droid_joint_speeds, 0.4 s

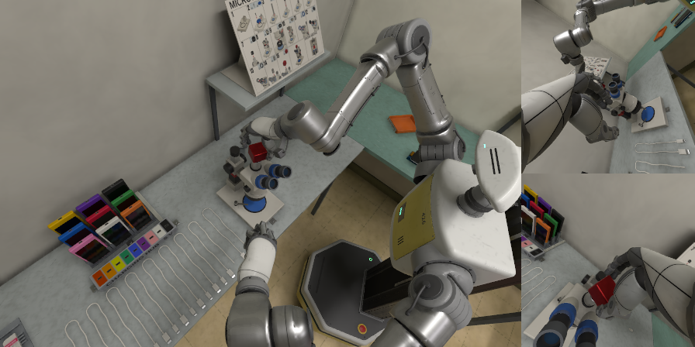R joints 136 38 -108 105 93 -73 106, 641 7 366, 5 -5 -100, 95 -31 6, 66, tips 12 10 134, 26 92 135, 7 92 136, -11 43 67. L joints 37 61 12 117 117 -81 -39, 547 279 339, 37 -40 -83, 6 91 -41, 48, tips 13 -19 134, 25 -83 135, 7 -83 135, -11 -44 71. Torso joints 680. Base. Camera 501 491 995, 13 -54 -83, -94 -34 7

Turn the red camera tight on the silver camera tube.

[-0.35, 0.49, 0.28, 0.17, -0.11, 0.89, -1.78, 0.32, 0.000, 0.000, 0.000, 0.000, 0.000, 0.000, 0.000, 0.000, 0.000, 0.000, 0.003, 0.007, 0.00, 0.00, 0.01, -0.01, 0.01, 0.00, -0.01, 0.54, 0.000, 0.000, 0.000, 0.000, 0.000, 0.000, 0.000, 0.000, 0.000, 0.000, 0.000, 0.000, -0.001, 0.000, 0.000, 0.000]
